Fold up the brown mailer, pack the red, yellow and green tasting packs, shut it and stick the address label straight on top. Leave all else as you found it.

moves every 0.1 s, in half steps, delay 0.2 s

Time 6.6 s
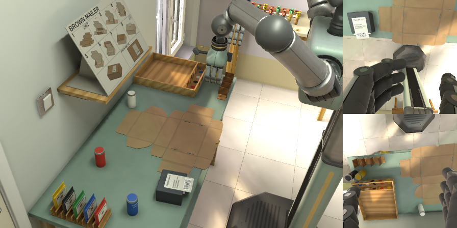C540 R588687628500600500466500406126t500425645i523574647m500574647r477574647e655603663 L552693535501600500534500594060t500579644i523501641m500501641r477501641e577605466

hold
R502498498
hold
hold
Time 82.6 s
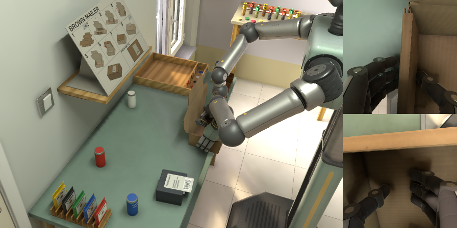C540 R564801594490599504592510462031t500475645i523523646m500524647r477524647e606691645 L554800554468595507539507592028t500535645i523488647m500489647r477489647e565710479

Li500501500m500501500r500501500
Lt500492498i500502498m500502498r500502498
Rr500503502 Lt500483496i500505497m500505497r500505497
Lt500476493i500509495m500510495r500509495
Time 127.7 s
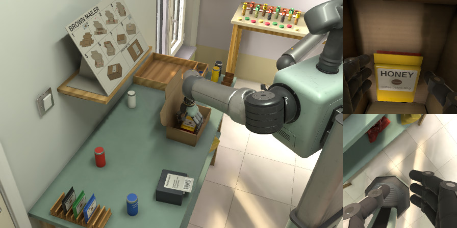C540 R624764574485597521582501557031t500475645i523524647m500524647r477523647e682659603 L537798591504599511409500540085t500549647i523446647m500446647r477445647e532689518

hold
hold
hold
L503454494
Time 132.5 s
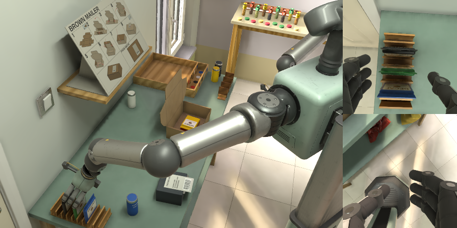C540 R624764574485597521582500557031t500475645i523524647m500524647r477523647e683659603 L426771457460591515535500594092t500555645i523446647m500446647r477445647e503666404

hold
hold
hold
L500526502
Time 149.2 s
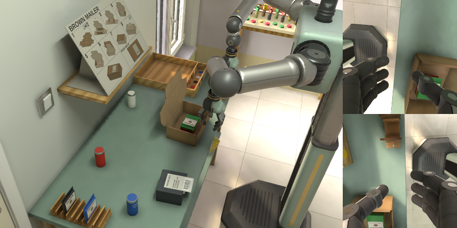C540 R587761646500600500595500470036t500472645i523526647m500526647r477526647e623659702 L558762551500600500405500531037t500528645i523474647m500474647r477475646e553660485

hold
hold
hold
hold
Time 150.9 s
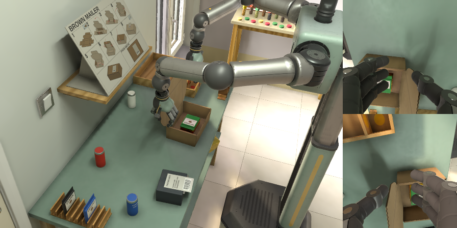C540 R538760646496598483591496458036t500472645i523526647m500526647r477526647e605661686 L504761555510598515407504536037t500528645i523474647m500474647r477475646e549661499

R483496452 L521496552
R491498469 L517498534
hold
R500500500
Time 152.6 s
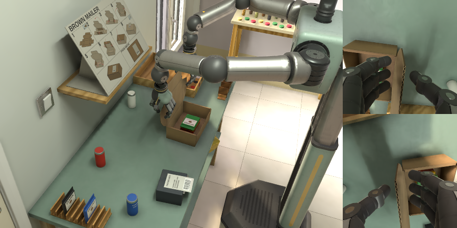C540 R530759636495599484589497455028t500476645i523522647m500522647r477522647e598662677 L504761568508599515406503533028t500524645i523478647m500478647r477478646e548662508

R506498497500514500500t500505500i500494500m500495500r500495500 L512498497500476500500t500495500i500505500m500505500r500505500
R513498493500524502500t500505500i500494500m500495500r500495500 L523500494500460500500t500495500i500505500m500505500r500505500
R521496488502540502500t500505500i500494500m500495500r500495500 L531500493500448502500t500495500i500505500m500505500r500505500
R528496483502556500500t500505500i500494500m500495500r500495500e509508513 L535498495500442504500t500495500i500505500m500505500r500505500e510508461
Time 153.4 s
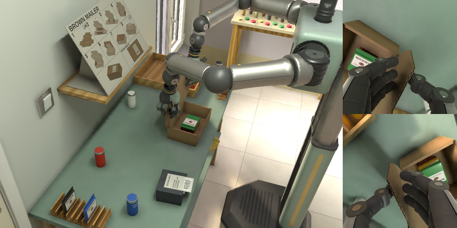C540 R535759633487599489560499420008t500485646i523508647m500511647r477512647e602665682 L510761566497598517402500481010t500517646i523490647m500489647r477488647e550665495

R515502471499564506500t500512496i500497498m500497499r500492498 L529502511506436505500t500488496i500503498m500503498r500506499
R511502471499564508500t500520492i500494497m500494497r500489497 L527504513506438505500t500480493i500505497m500505497r500510497
R509502471499566508500t500524489i500491496m500492496r500488496e479500470 L525504515508438505500t500476490i500508496m500508496r500511496
R509502473497566510500t500519490r500489495e475482465 L524504517510438505500t500481491r500510496
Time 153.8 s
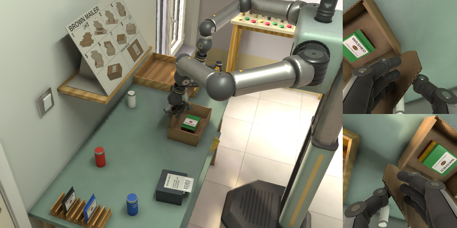C540 R539759628480598498516501401006t500483646i523504647m500507647r477512647e601668681 L516761567486598515422498438009t500520646i523493646m500493646r477488647e552669491

R507502475495564512500t500518491i500493497m500492496r500489495e474476459 L522504516512438503500t500485493m500508497r500511496
R507504475495560514500t500517492e479492468 L523506514514442503500i500504499
R512508479492544519500r500490496e493510485 L523510506519462510500m500509496
R520514482491526525500e507520511 L526516497525484515500i500505498
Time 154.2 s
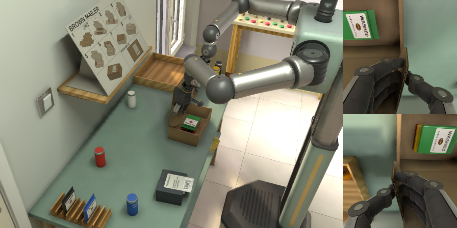C540 R540760623474596508468499405000t500489644i523501645m500505645r477508646e597666674 L521762570476596513458502409000t500511643i523498644m500495645r477492646e552672492

R527516487493508531500e519528528 L529522489528500517500r500507497
R531520489492498535500e530536541 L530526485530506519500
R529524491494492538500e534538544 L528530485528510521500
R527526493494488536500i500492496r500492497e538534542 L523532486526512523500
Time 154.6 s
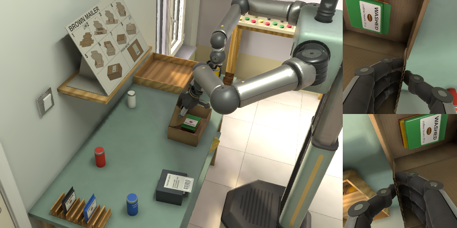C540 R544762619459591509449486415000t500489644i523502645m500505645r477507646e598669676 L526764570465590525473516405000t500511643i523498644m500496645r477494646e557678481

R523524494497486530500 L519532488522514520500t500487495i500507497
R519522496498486524500i500490494r500493497e536520538 L513530489518514518500
R517522496498488524500 L511528489516514518500t500488495i500508495m500510495
R516520498500490522500 L509526491513512515500
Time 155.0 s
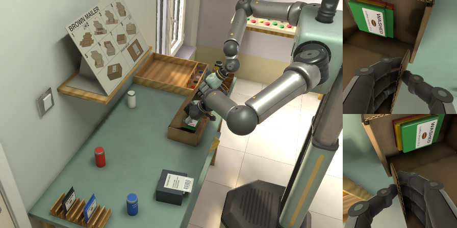C540 R549767617437578503462472412000t500489644i523503646m500505645r477507646e605676684 L531768568454577544463529412000t500511643i523497645m500495645r477493646e569684464

R514518497502488518500 L507526491511512515500
R510518497502488516500e467476467 L507524491511512515500
R508518499500490516500e481510474 L509524491509512515500t500489496i500510495m500511495
R508518497504490519500t500515493i500488493m500491496e509560493 L509526493506510519500
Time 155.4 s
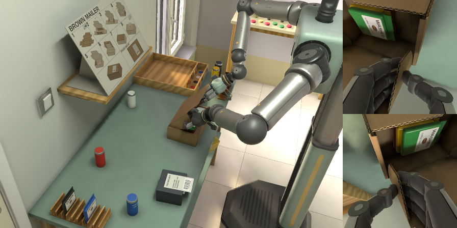C540 R552772616425567498474469409000t500490644i523503646m500505646r477507646e605674685 L533772566450567556452532419000t500510643i523496645m500495645r477493646e575687458

R508520499508492519500e530598501 L509528495506508521500
R510522501512494519500e537608496 L511530495504508522500
R510522501512494519500e532596483 L511530495502506524500
R508514501509496515500e520562484 L509524495500504516500
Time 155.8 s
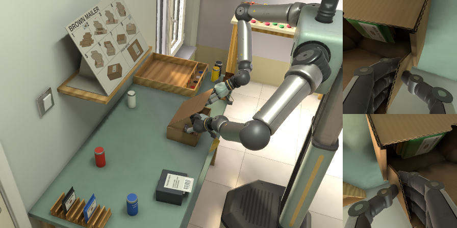C540 R554776615418557496484470406000t500490644i523503646m500506646r477508646e606685682 L534776565446556563443530424000t500510643i523497645m500495645r477492646e579692457

Re509524493 Lt500490496i500511494m500512494
R502500502
Rt500511496r500493498
Rt500510496i500490495m500492496r500494498
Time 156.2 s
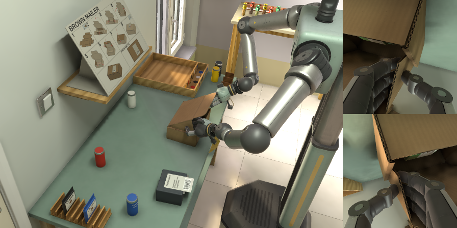C540 R555779615413549497489476403000t500490644i523503646m500506646r477508646e610699679 L535779565442548565438525426000t500510643i523496645m500495645r477493646e580697459

R504498500500498500500t500504499i500496498m500497499r500497499 Lt500491497i500512493m500513494
R506496501500496500500t500500499i500501500m500501500r500500499e511500513
R506494501t500499500r500501500e516504518
R506494499500496498500e516502518
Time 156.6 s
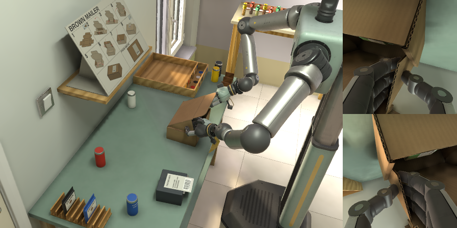C540 R555779615413549497490476403000t500490644i523504646m500506646r477509647e610699679 L535779565442548565438525426000t500510643i523496645m500495645r477493646e580697459

R506494499t500499499i500500499m500500499r500500499e515502516
R508494499502496500500t500498499i500501499m500502499r500502499e517506514
R517486496500498500500t500493500i500507499m500507499r500507499e520508516 Lt500491497i500513492m500513493r500507497
R527474493498498498500t500490501i500511499m500512500r500512500e526510519
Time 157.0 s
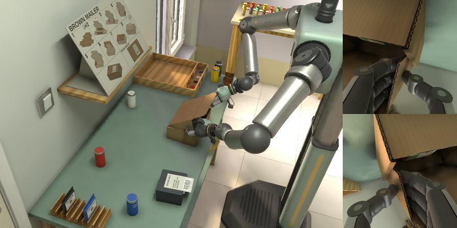C540 R556778615413550495492476403002t500488644i523506647m500508646r477510647e614700682 L535779565442548565438525426000t500510643i523496645m500495645r477493646e580697459

R539466490498498496500t500487501i500518500m500513501r500515500e536518522
R547460493498500496500t500487501i500516501m500513501r500518500e550526525
R550464523503496494500t500487501i500514501m500512501r500519499e573508552
R546474563509492493500t500487500i500511500m500512500r500519498e600474586 Lr500506498
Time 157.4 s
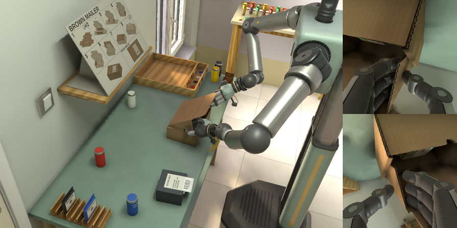C540 R561774614414551494493477403021t500480644i523516646m500518646r477520646e619703686 L535779564441548565438525426000t500511643i523497645m500495645r477493646e580697459

R534478580511484489500t500487500i500511500m500512500r500518498e595422598
R527476573512476485500t500487500i500512500m500512500r500516498
R517478546510472481500t500487500i500512500m500512500r500508500
R508480521508470479500t500487500i500512500m500512500r500502502
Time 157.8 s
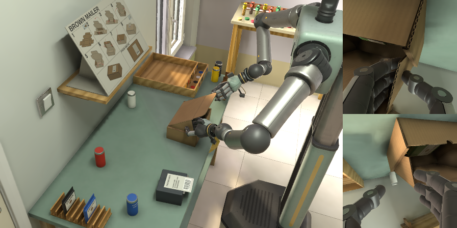C540 R570767624418557491498482402049t500465645i523532646m500533647r477542645e638697701 L535779564442548565438525426000t500511643i523497645m500495645r477493646e580697459

R503478510511466475500t500487500i500512500m500512500r500502502 Li500514492m500513493
R499478510511464473500t500487500i500512500m500511500r500504502
R495476510511464473500t500486500i500512500m500511500r500508501e492440503 L500506496498502500500
R493476507513464473500t500487500i500511500m500511500r500509501e482456500
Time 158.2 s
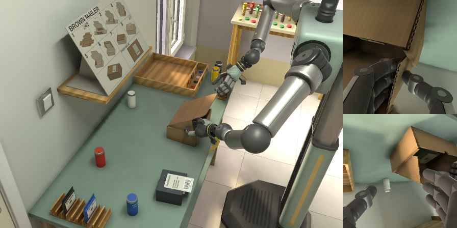C540 R573763630431569479519489402078t500451645i523546647m500547647r477551646e646674711 L536780564442548565438525426000t500511643i523497645m500495645r477493646e580697459

R494476503513464471500t500487500i500511500m500512500r500510500e461458490
R490476497513464471500t500493500i500508500r500508500e442452478 Le498500502
R487478491513462473500e431452471
R487480485513464473500e422452460 Li500514491r500506498
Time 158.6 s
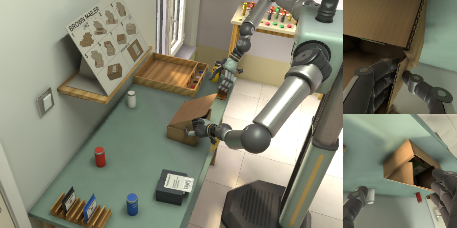C540 R572758631453582469542490410107t500436646i523561647m500561647r477561647e643664711 L535780564442548565438525426000t500511643i523497645m500495645r477493646e580697459

R486482478511464473500
R483486468511464475500 L502504498
R476488455511462475500
R475494445513464473500 Lm500514492
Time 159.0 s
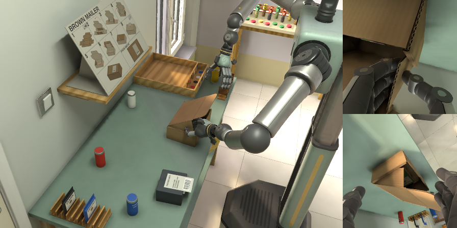C540 R570754628480592467563486424114t500433646i523565647m500565647r477566647e627654704 L535780564442548565438525426000t500511643i523497645m500495645r477493646e580697459

R474496437513464475500
R473496433511464475500e406482380
R473496433511464475500
R473498431510464477500
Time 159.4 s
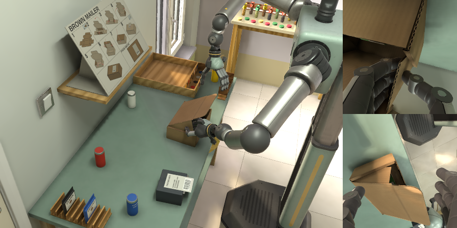C540 R564752616507596473579478442115t500433645i523565647m500565647r477566647e606649685 L535780564442548565438525426000t500511643i523497645m500495645r477493646e580697459

R474506423510468481500
R470516415505480486500
R473518427503490494500
R488510463
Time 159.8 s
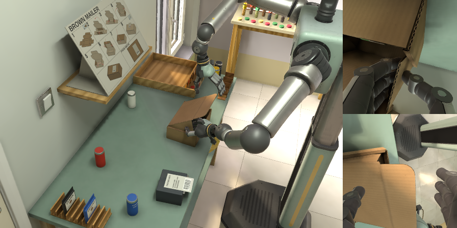C540 R558752601530594484586466462115t500433645i523565647m500565647r477566647e589647655 L535780564442548565438525426000t500511643i523497645m500495645r477493646e580697459

hold
hold
R504498504500500500500 L502504500
hold
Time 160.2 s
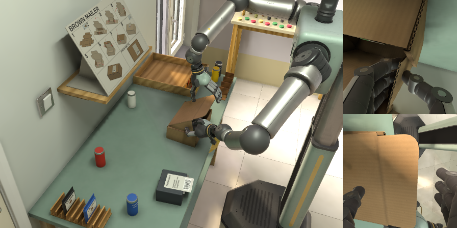C540 R554754591533593487587464466115t500433645i523565647m500565647r477566647e585650641 L535780564442548565438525426000t500511643i523497645m500495645r477493646e580697459

hold
hold
R502500502
R502502504
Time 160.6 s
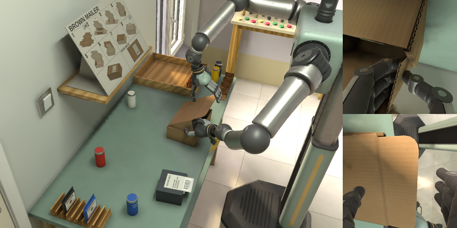C540 R554754591533593487587464466115t500433645i523565647m500565647r477566647e585650641 L535780564442548565438525426000t500511644i523497644m500495645r477493646e580697459

hold
Lm500515491r500505498
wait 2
R502510498500504500500 L504502498t500495499i500508496m500508496r500503499
R503520494500508500500 L506502497496504500500t500499500i500501500m500501500r500501500
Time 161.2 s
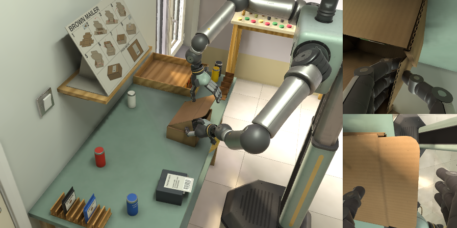C540 R554755591533593487587464466115t500433645i523565647m500565647r477566647e585651641 L535780564442548565438525426000t500511644i523497644m500496645r477493646e580697459

R502514496500506500500 L506502497t500501500i500499500m500499500r500499500
L506500497498504502500
L508498497498504502500t500501500i500500499m500500499r500499500
R504498500 L511494495i500500499m500499499
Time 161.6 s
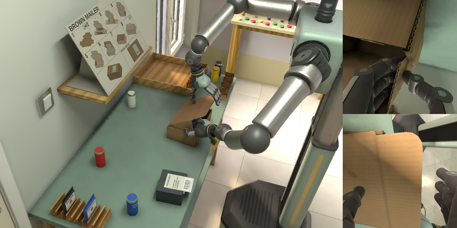C540 R554758590533593486585464462115t500433645i523565647m500565647r477566647e585653641 L536780564442549566437525426000t500512644i523496646m500494646r477492647e580696458

L521482492496502498500t500505499i500496499m500496499r500496499
L531470487t500511500i500489500m500488500r500489500
L536460478496500498500t500516500i500483500m500485501r500486500
L536458463496502496500t500514501i500482502m500485502r500486501
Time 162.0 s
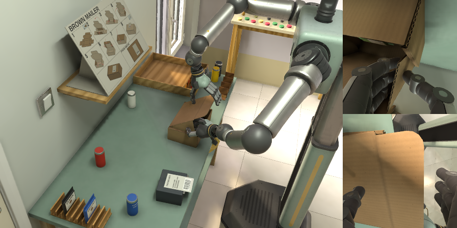C540 R554758590533593486585464462115t500433645i523565647m500565647r477566647e585653641 L538778563444550566436524427004t500514644i523494645m500492645r477491646e581695456

Rt500501500 L508466439492506497500t500513501i500485501m500487501r500487500
Rt500501499 L478478417486512501500t500511501i500487501m500487501r500488500
L459484424476522504500t500512501i500488501m500488501r500488500
L454486441465532507500t500512500i500488500m500488500r500488500
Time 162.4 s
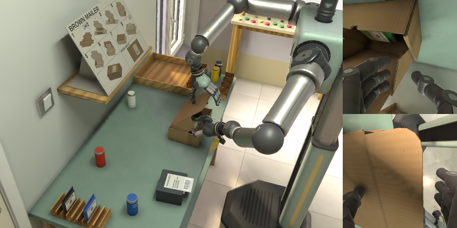C540 R554757590533593486586464462115t500432645i523565647m500565647r477566647e585653641 L543770554446554565435522427036t500529645i523475646m500476646r477475647e587685447

L455486471459538508500t500513500i500488500m500488500r500488500
L456486494453542507500t500513500i500488500m500488500r500488500
L461488508453544507500t500513500i500488500m500488500r500488500e447486531
L463488512453546509500t500513500i500488500m500488500r500488500
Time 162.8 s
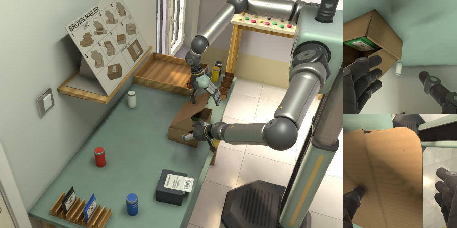C540 R554758590533593486585464462114t500433644i523565647m500565647r477566647e585653641 L534768541457566561419503441063t500542645i523461646m500461647r477461647e591674442

L463488512453544509500t500513500i500488500m500488500r500488500
L462490514451546509500t500513500i500488500m500488500r500488500
L462490518453546507500t500509500i500491500m500490500r500491500
L462492522455546508500t500505499m500494499
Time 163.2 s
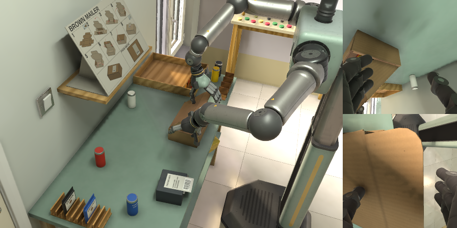C540 R554758590533593486585464462114t500433644i523565647m500565647r477566647e585653641 L525766542470583547405481474092t500557646i523446647m500447647r477446647e580672450

Rt500500501 L458494534455546508500t500501499
L457496548457546504500
L459500570474536497500i500499500e429488622
L463506591491524493500t500501500e444496619
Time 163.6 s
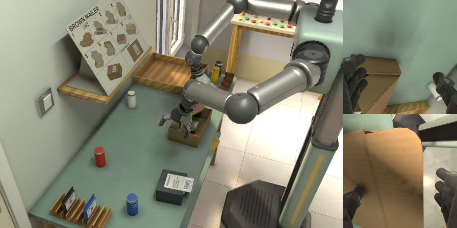C540 R554758590533593486585464462114t500433645i523565647m500565647r477566647e585653641 L516765547478594526405473517109t500564645i523438647m500437647r477438647e563669467

L468512599503512490500
L474514600511506487500
L476514598516504485500
L474510602516502485500
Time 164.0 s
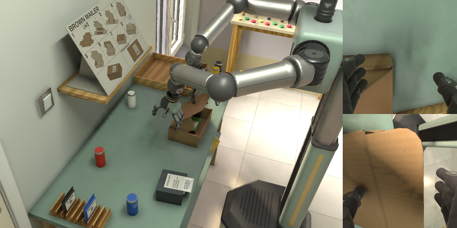C540 R554758590533593486586464462114t500433645i523565647m500565647r477566647e585653641 L507767565487597520410480539110t500565645i523437647m500437646r477438647e551668492

L474512602516502483500
Rt500500499 L474512602516504485500
L477512590513502487500
L478512578513500489500e519522635
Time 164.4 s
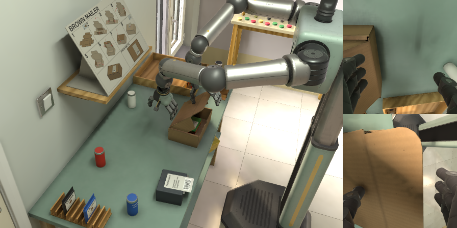C540 R554758590533593486586464462115t500433645i523565647m500565647r477566647e585653641 L501771587500595531409487539110t500565645i523437647m500437646r477438647e548673513

L483514565511500491500e533526630
L491520553509502493500e542540617
Rt500500501 L498530542509502495500
L505536533506502497500
